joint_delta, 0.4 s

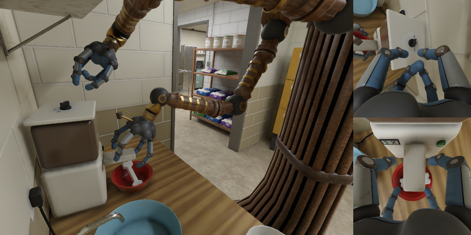R joints -50 31 19 77 -8 -73 133, 735 253 155, 43 30 -85, -12 -91 -39, 118, tips 0 -69 179, 68 0 179, 0 68 179, -68 0 179. L joints 23 97 -104 76 61 -100 -43, 877 267 451, 28 64 -71, -1 75 67, 0, tips 0 33 179, 27 0 179, 0 22 138, -28 0 178. Torso joints 513. Camera 442 827 557, 14 -93 -35, -99 -16 3

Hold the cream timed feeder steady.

R502498502500505504497463t500521500i480500500m500480500r520500500 L430462453319507467384500t500500500i500500500m500500500r500500500
